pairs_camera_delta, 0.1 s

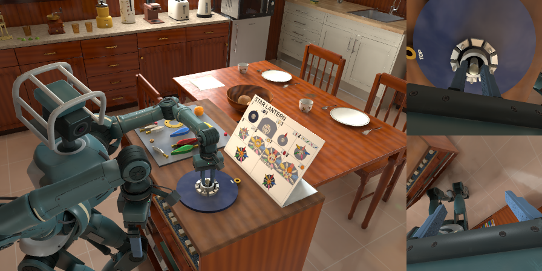R -149 233 788, -3 83 55, -1 55 -83, 110. L 17 178 1287, -2 83 55, -96 13 -23, 26. Base. Camera 911, 2 -83 -55

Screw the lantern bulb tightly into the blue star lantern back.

R: position x=+0 y=+0 z=+0 | L: position x=+0 y=+0 z=+0 rotation rx=+0.0 ry=+0.1 rz=+0.1 grip=-26 | base forward=+0 left=+0 turn_left=+0.0
